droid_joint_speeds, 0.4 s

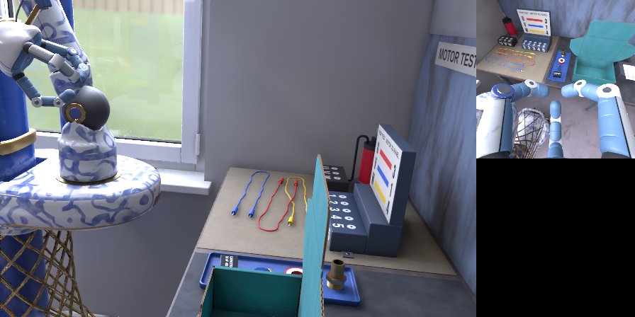R joints 1 -19 -88 112 37 84 11, 190 -297 367, 81 21 -54, -6 -90 -43, 22, tips 0 -19 133, 16 10 132, -16 10 132. Torso joints 503. Base. Camera 530 -1001 496, -9 95 -31, 99 11 6

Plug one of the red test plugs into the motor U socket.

[-0.02, 0.11, 0.16, -0.08, 0.01, -0.03, 0.15, 0.85, 0.000, 0.000, 0.000, 0.000, 0.000, 0.000, 0.000, 0.000, 0.000, 0.000, 0.000, 0.000, 0.000]
